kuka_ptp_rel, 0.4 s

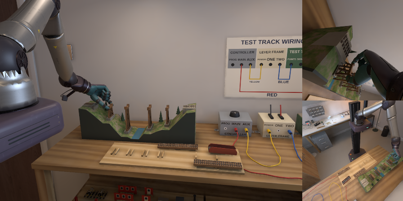R joints -24 64 3 82 81 -45 -99, 665 121 152, 18 -68 -71, 97 23 2, 28, tips 14 16 124, 15 74 126, 6 45 62, -10 42 56, -22 42 51. Torso joints 830. Base. Camera -330 -554 506, 88 40 -27, 40 -91 -3

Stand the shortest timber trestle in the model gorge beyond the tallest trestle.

PTP_REL {A1 -0.05, A2 0.12, A3 -0.02, A4 -0.09, A5 0.03, A6 0.00, A7 0.02}
GRIP(14.7)
SET_thumb({thumb_x -0.2, thumb_y -12.7, thumb_z 1.7})
SET_index({index_x -1.6, index_y 13.6, index_z 2.1})
